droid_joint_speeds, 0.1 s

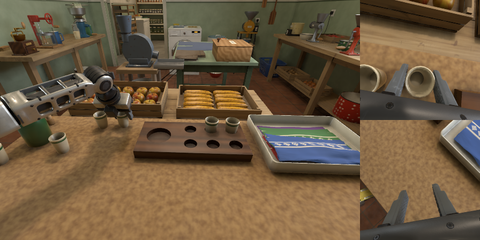R joints 93 79 -73 117 113 -86 -31, 376 -265 934, 12 40 -91, 95 -30 0, 46. L joints 76 54 -73 78 64 -68 35, 613 376 820, 50 9 -86, 17 -99 0, 45. Torso joints 273. Base. Head 15 33. Camera 126 23 1166, 81 22 -54, 26 -97 0

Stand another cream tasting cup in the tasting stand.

[0.00, 0.00, 0.00, 0.00, 0.00, 0.00, 0.00, 0.58, 0.00, 0.00, 0.00, 0.00, 0.00, 0.00, 0.00, 0.64, 0.000, 0.000, 0.000, 0.00, 0.00, 0.00]
